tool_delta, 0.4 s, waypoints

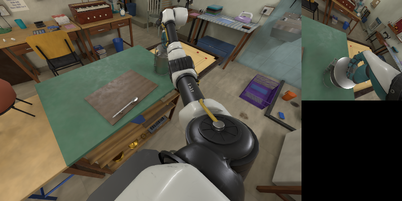R 109 366 775, -1 100 2, -22 -2 98, 17, tips 15 31 124, 24 63 125, 6 64 124, -10 43 56, -22 42 51. Base. Camera 586, 2 79 61, 100 -3 0

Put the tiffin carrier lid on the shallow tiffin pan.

R500500507500500501485t501515496i499492497m499494497r500500500l500500500 B500500500
